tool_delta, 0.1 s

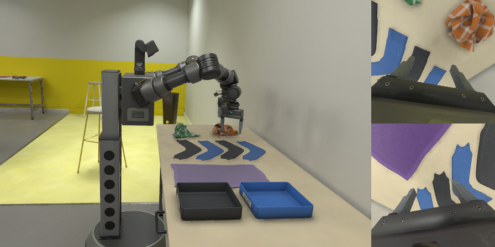R 265 387 1597, 0 100 0, -88 0 47, 90. L 289 386 2043, 0 100 0, 79 0 62, 90. Base. Camera 1385, 1 22 98, 100 -5 0

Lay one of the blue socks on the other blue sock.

R487490508500500481500 L489503508500500521500
